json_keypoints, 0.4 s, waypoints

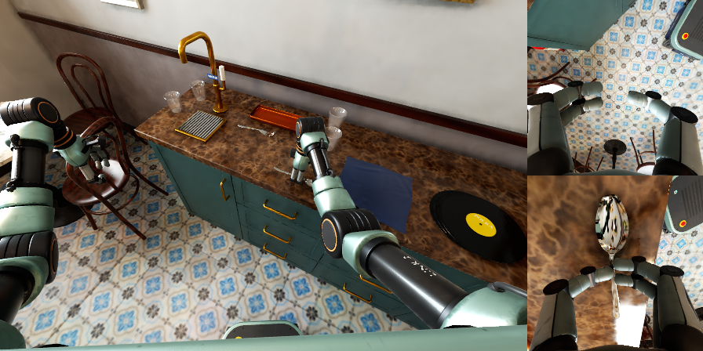R 623 -155 922, 0 0 -100, -88 48 0, 0, tips 0 -11 129, 12 6 130, -12 6 130. L 578 484 1038, 11 -7 -99, -95 -31 -8, 30, tips 0 24 129, 12 -23 130, -12 -23 130. Base. Camera 131 -1 1559, 62 -2 -78, -4 -100 0
{"right": {"points": [623.0, -155.3, 1042.3, 631.5, -159.6, 922.2, 613.9, -150.0, 922.3], "thumb": [0.0, -11.0, 128.9], "index": [11.5, 5.7, 129.8], "middle": [-11.5, 5.8, 129.8]}, "left": {"points": [565.3, 492.3, 1157.4, 554.6, 476.1, 1036.4, 602.0, 491.8, 1040.5], "thumb": [0.0, 24.1, 129.2], "index": [11.5, -23.0, 130.2], "middle": [-11.5, -23.0, 130.2]}, "base": [0.0, 0.0, 0.000]}

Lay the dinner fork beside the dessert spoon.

{"right": {"points": [624.0, -158.1, 1101.5, 633.4, -162.5, 981.5, 616.4, -151.3, 981.5], "thumb": [0.0, -8.0, 127.9], "index": [11.5, 4.6, 129.0], "middle": [-11.5, 2.8, 128.8]}, "left": {"points": [565.3, 492.3, 1157.5, 554.7, 476.2, 1036.4, 601.9, 491.8, 1040.5], "thumb": [0.0, 24.1, 129.3]}, "base": [0.0, 0.1, 0.000]}
